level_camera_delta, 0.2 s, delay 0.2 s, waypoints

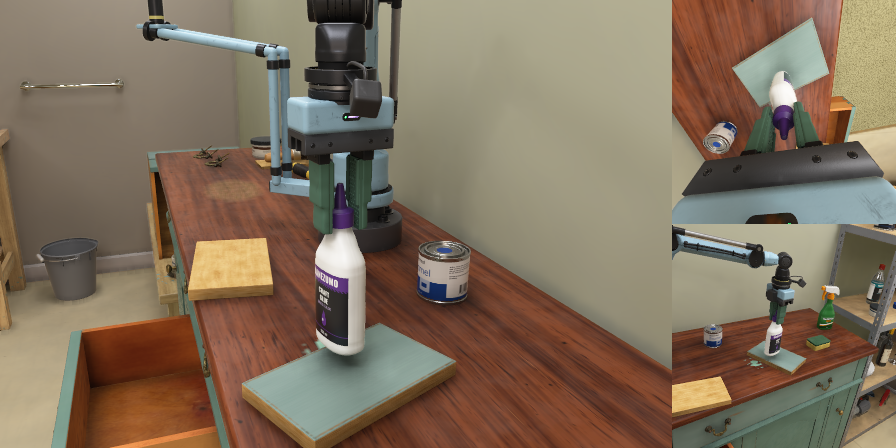R 5 183 580, 0 100 0, -91 0 -41, 28. Camera 369, 0 31 95, 100 0 0

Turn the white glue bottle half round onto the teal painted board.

R515519476500524500494
